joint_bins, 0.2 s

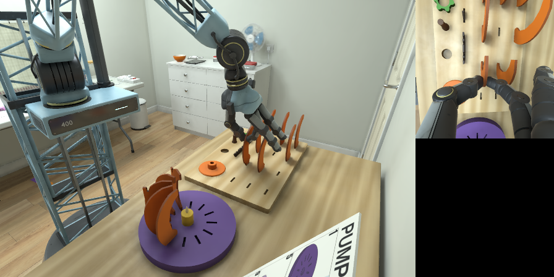R joints 10 37 42 107 -20 36 31, 665 301 135, 5 25 -97, 99 13 9, 0, tips 0 -13 175, 30 106 172, 0 9 177, -30 111 167. Torso joints 505. Camera 1031 -283 475, -60 66 -46, 74 67 -1

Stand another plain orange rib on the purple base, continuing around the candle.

136 125 133 127 131 135 118 0 128 128 128 128 128 128 128 128 128 128 124 131 128
